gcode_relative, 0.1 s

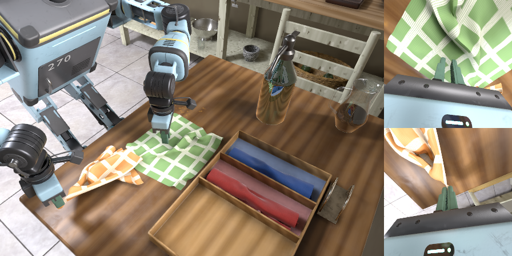R 525 -374 812, -1 0 -100, 97 -26 -1, 2. L 574 -21 773, 1 0 -100, 50 -87 0, 14. Base. Camera 1020 -471 1446, -43 56 -71, 80 60 0

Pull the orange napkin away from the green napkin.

T1 G91 G1 X0.0 Y0.1 Z0.0 A-0.4 B0.0 C-0.3 S0.0
